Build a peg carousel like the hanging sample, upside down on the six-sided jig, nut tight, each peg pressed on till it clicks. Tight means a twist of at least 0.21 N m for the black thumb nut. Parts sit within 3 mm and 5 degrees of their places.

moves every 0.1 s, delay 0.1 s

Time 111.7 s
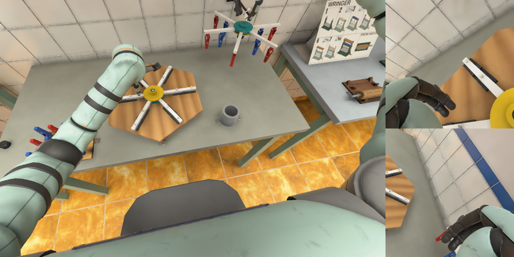C562 R539560378500600500429500570026t513520605i518559605m503559605e601539309 L440613351501600501572500430044t513489604i518433605m503433605e415596278

L448498481499494501500e470504479
L448499481499494501500e469501478
L449500481500495500500
L449500482500495500500
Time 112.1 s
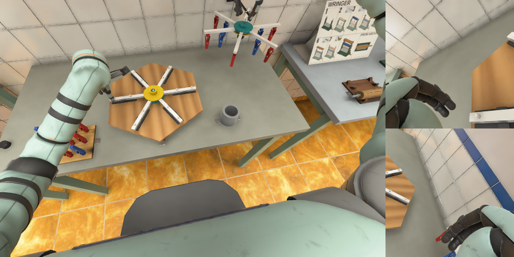C562 R539560378500600500429500570026t513520605i518559605m503559605e601539309 L417613343500600501577500436044t513489604i518433605m503433605e401597267

L449500482499495500500
L448502481499495500500
L449503481500495501500e473490473
L449503481500494501500e474489474
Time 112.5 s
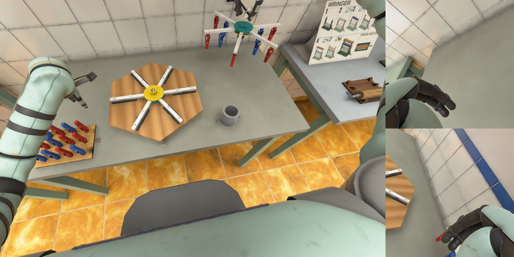C562 R539560378500600500429500570026t513520605i518559605m503559605e601540309 L394614336500600500582500442044t513489604i518433605m503433605e389594255

L450503481500495500500e478490475
L450504482500495500500e482490475
L449504482500495501500
L450506481500495501500
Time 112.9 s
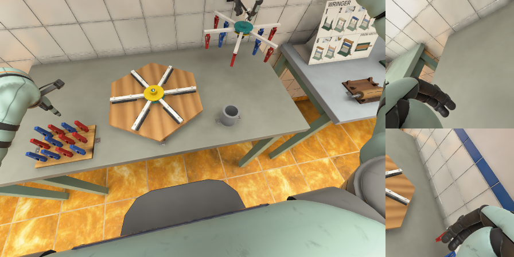C562 R539560378500600500429500570026t513520605i518559605m503559605e601540309 L371617328500600500586500449044t513489604i518433605m503433605e380590243

L451507481500495500500
L450507482501494500500
L450508482501495501500
L451510482500495501500
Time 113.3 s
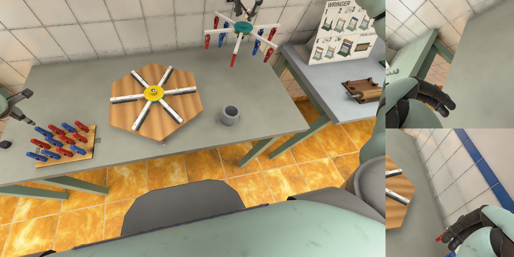C562 R539560378500600500429500570026t513520605i518559605m503559605e601540309 L349621320500600500590500456044t513489604i518433605m503433605e375586235

L452511482500495500500
L452513482500495501500
L454516483500495501500
L460520485500495501500
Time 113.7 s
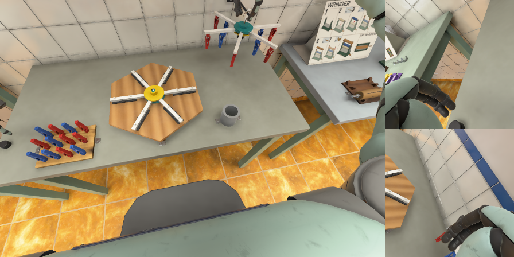C562 R539560378500600500429500570026t513520605i518559605m503559605e601540310 L327627313501600500593499463044t513489604i518433605m503433605e374583233

L467522487500495501500
L480520492
L492515496501498501500
L498508498
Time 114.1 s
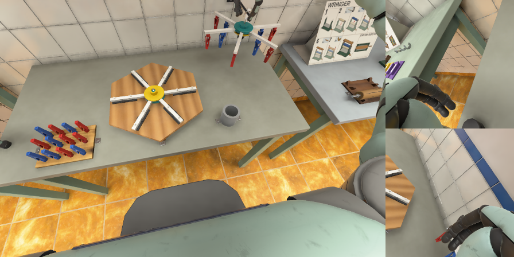C562 R539560378500600500429500570026t513520605i518559605m503559605e601540309 L317636309500600500595500468044t513489604i518433605m503433605e375584236

hold
hold
hold
hold
L502498500
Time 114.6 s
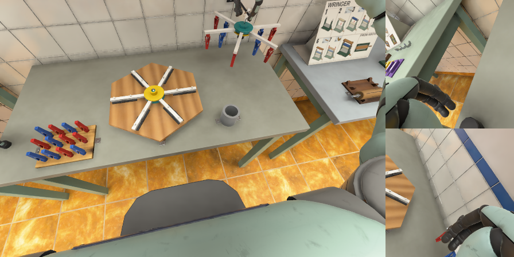C562 R539560378500600500429500570026t513520605i518559605m503559605e601540310 L316637309500600500595500468044t513489604i518433605m503433605e375585236

L503498501
hold
hold
L501507499
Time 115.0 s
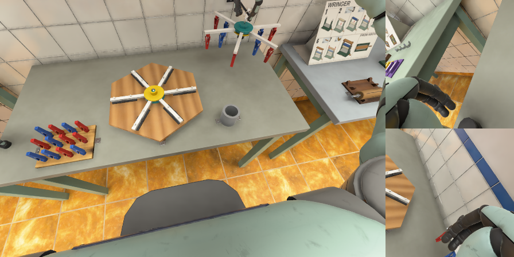C562 R539560378500600500429500570026t513520605i518559605m503559605e601540309 L317637310500600500595500468044t513489604i518433605m503433605e375585236

L501515499
L501515500
L501512500500500500500
L502506500
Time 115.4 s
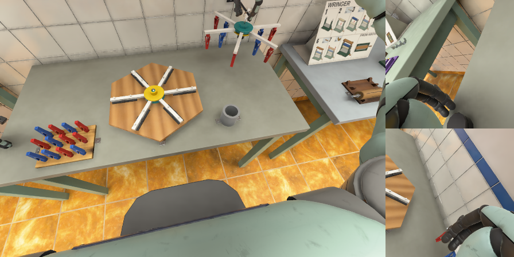C562 R539560378500600500429500570026t513520605i518559605m503559605e601540309 L317644310500600500595500468044t513489604i518433605m503433605e377587239

hold
L501498499
Lt500496500i500503500m500503500
Lt500491500i500508500m500508500
Lt500488500i500512500m500512500
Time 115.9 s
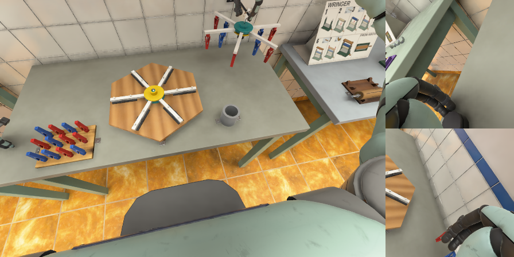C562 R539560378500600500429500570026t513520605i518559605m503559605e601540310 L317645310500600500595500468037t513486604i518436605m503436605e377587239

Lt500497500i500502500m500501500
Lt500493499i500504499m500502499
Lt500489497i500506498m500503498
Lt501488497i500507498
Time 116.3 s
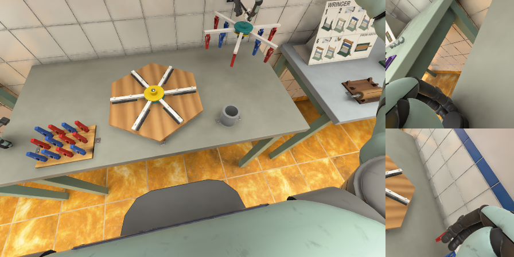C562 R539560378500600500429500570026t513520605i518559605m503559605e601540309 L317645310500600500595500468025t513478604i518442605m503440605e377587239

Lt501492498i500505499
Lt500495499i500504499
Lm500503500
hold
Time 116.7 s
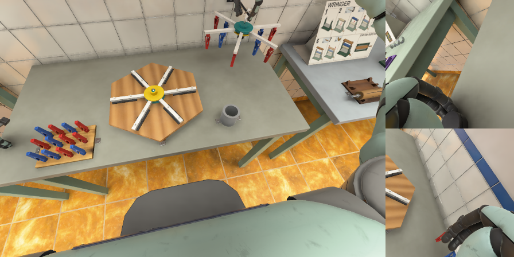C562 R539560378500600500429500570026t513520605i518559605m503559605e601540309 L317645310500600500595500468024t513478604i518442605m503441605e377587239

L501496499t500494499
L502486499500501500500
L506474500500502500500
L517464504500503500500e492490490
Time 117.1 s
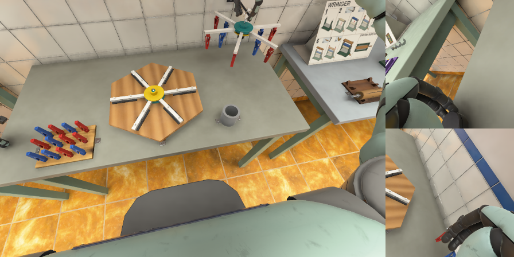C562 R539560378500600500429500570026t513520605i518559605m503559605e601540309 L318639310500600500594500466024t513478604i518442605m503441605e376586236

L528460509500504500500t501491498i499505499m501504499
L538464512500505500500t501490498
L545470515500505499500t501489498i499506499
L548476516500505499500m500505499
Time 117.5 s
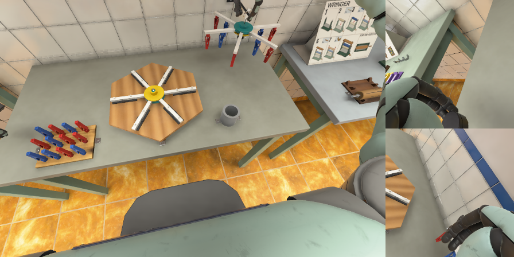C562 R539560378500600500429500570026t513520605i518559605m503559605e601540310 L334625315500600500592501460024t513478604i517442605m504441605e374584233

L550480517500505499500
L551483517500505499500
L551485517500505500500
L552487517499505499500e508506520
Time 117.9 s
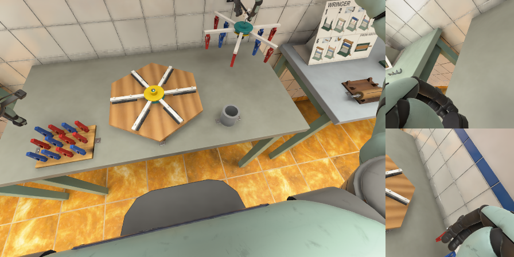C562 R539560378500600500429500570026t513520605i518559605m503559605e601540310 L356618323499600501588501453023t513478604i517442605m503441605e377587237

L552489517499505499500
L552491517500505499500
L553491517500505499500
L553492517500506500500
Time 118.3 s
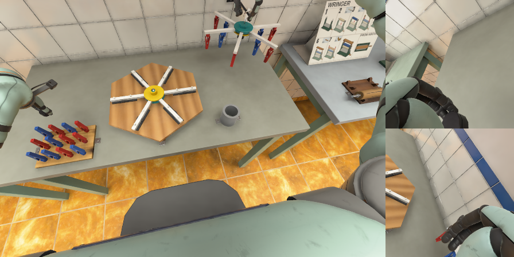C562 R539560378500600500429500570026t513520605i518559605m503559605e601540309 L379614331500600500585500447023t513478604i517442605m503441605e382590247

L552493517500506500500t500491498i500506499
L552494517500505499500t500490497
L552495517500505499500
L552496516500505500500t500491498e526504529
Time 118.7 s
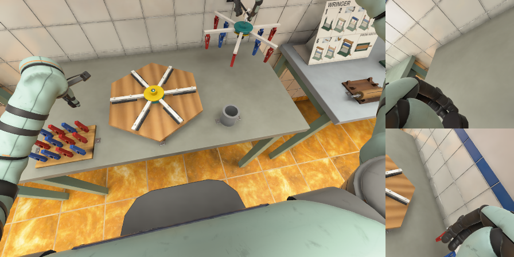C562 R539560378500600500429500570026t513520605i518559605m503559605e601540309 L402612339500600500580500440023t513478604i517443605m503441606e393595260

L552496516500505500500t501490497m500505498e527502529
L551497517500505499500
L551498517500505499500
L552498516501505500500
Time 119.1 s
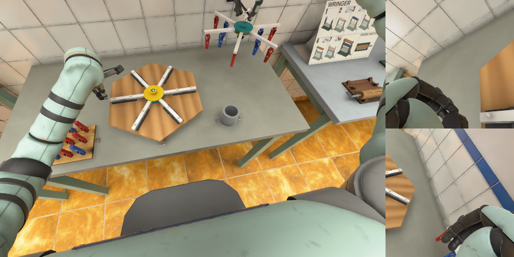C562 R539560378500600500429500570026t513520605i518559605m503559605e601539309 L425611347500600499575499434023t513478604i517443605m503441605e406596272

L551498516501505500500e530495524
L551498516500505499500e529491523
L550499516500505499500e531489522
L547501515501505500500e529488519
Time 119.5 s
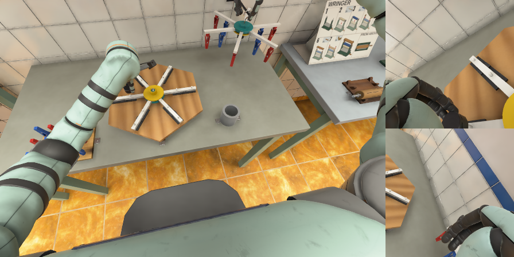C562 R539560378500600500429500570026t513520605i518559605m503559605e601539309 L448611354500600499570499428023t513478604i517443605m503441605e420593282

L543502513501505500500e526488516
L532502509e519490512
L519503505501502499500
L509501502
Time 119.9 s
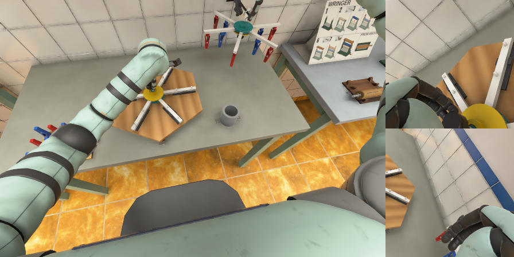C562 R539560378500600500429500570026t513520605i518559605m503559605e600539309 L463613359499600500566500425023t513478604i517443605m503441605e429589287

Lt500492499i500505499m501504499
Lt499494499i500504499m501503499
hold
Lt500493498
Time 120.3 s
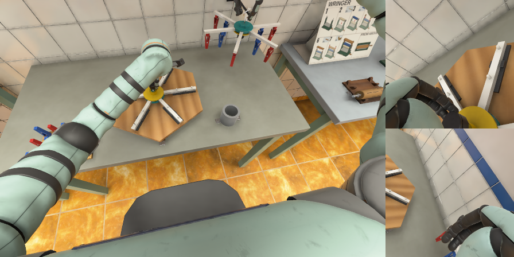C562 R539560378500600500429500570026t513520605i518559605m503559605e601539309 L464613360500600500566500425024t512478604i518443605m504441605e430588288

Li500503499
hold
hold
L498499498
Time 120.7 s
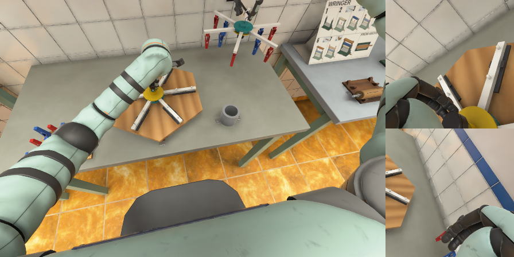C562 R539560378500600500429500570026t513520605i518559605m503559605e601539309 L464613359500600500566500425024t512478604i518443605m504441605e430588288

L497499497
hold
hold
L498500498
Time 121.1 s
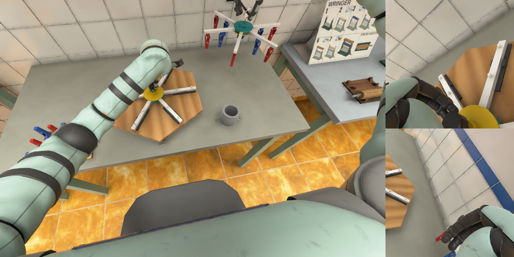C562 R539560378500600500429500570026t513520605i518559605m503559605e601539309 L463613359500600500566500425024t512478604i518443605m504441605e429589287

L498502498
L498503498
L498503498
L499503498
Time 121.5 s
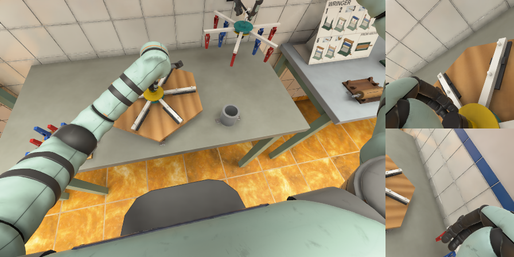C562 R539560378500600500429500570026t513520605i518559605m503559605e601539309 L462615359500600500566500425024t512478604i518443605m504441605e429589287

L500502498
L500501498t502493499
hold
L499498499
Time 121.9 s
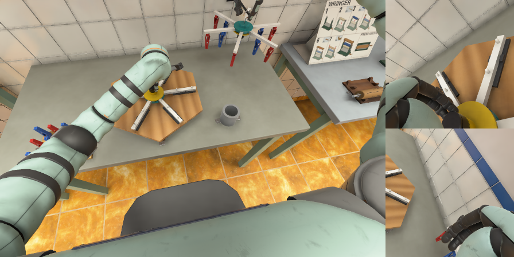C562 R539560378500600500429500570026t513520605i518559605m503559605e601539309 L463616359500600500566500425024t513478604i518443605m504441605e429590287

hold
hold
hold
L499498498500511500500
